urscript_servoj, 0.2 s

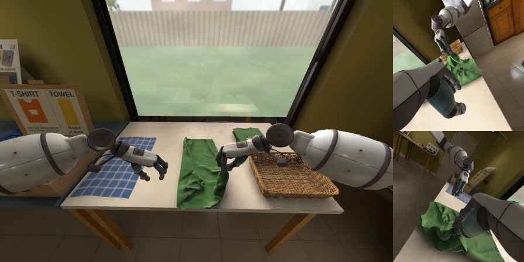R joints 91 62 -71 117 108 -47 -41, 607 -121 120, 4 25 -97, 15 95 26, 0, tips 21 52 154, 32 62 155, 5 63 154. L joints 96 68 -78 117 109 -50 -46, 591 188 87, 1 -14 -99, -13 98 -14, 40, tips 21 -28 153, 30 -88 155, 6 -88 155. Torso joints 413. Base. Head 0 35. Camera 232 0 582, 82 0 -57, 0 -100 0
servoj([1.5964, 1.0906, -1.2331, 2.0438, 1.8768, -0.8199, -0.7118]) # right
rq_move(255) # right
set_thumb([0.021, 0.052, 0.154]) # right
set_index([0.032, 0.062, 0.155]) # right
set_middle([0.005, 0.063, 0.154]) # right
servoj([1.6684, 1.1794, -1.3593, 2.0335, 1.9029, -0.8747, -0.8108]) # left
rq_move(170) # left
set_thumb([0.021, -0.028, 0.153]) # left
set_index([0.030, -0.088, 0.155]) # left
set_middle([0.006, -0.088, 0.155]) # left
set_torso([0.413])
set_base([0.000, 0.000, 0.0000])
set_head([-0.0002, 0.6093])

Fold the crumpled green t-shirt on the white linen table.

servoj([1.6427, 1.0282, -1.2654, 2.0563, 1.7609, -0.8561, -0.5735]) # right
set_thumb([0.024, 0.080, 0.142]) # right
set_index([0.029, 0.043, 0.146]) # right
set_middle([0.006, 0.054, 0.150]) # right
servoj([1.6677, 1.1799, -1.3589, 2.0333, 1.9041, -0.8739, -0.8124]) # left
set_base([0.000, 0.000, -0.0002])
